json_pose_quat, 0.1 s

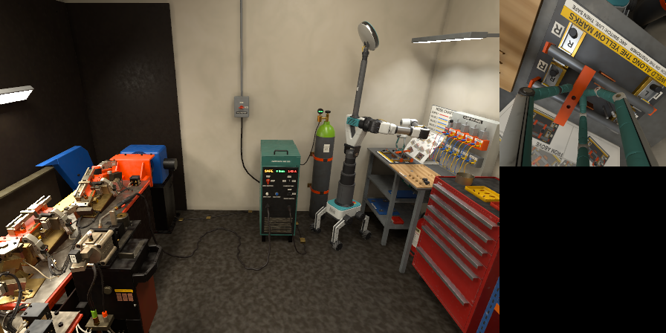R 532 -153 934, 5 -3 -100, 45 89 -1, 12, tips 0 -28 198, 4 2 199, -3 3 198. Base. Camera -2081 -1893 1830, 43 83 -36, 89 -46 0
{"arm": {"position": [0.532, -0.153, 0.934], "rotation": [0.026, 0.234, 0.972, -0.009], "gripper": 0.012, "thumb": [0.000, -0.028, 0.198], "index": [0.004, 0.002, 0.199], "middle": [-0.003, 0.003, 0.198]}, "base": [0.000, 0.000, 0.000]}

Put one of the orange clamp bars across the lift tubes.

{"arm": {"position": [0.531, -0.152, 0.932], "rotation": [0.026, 0.233, 0.972, -0.008], "gripper": 0.030, "thumb": [0.000, -0.005, 0.191], "index": [-0.027, -0.016, 0.182], "middle": [0.025, -0.014, 0.182]}}
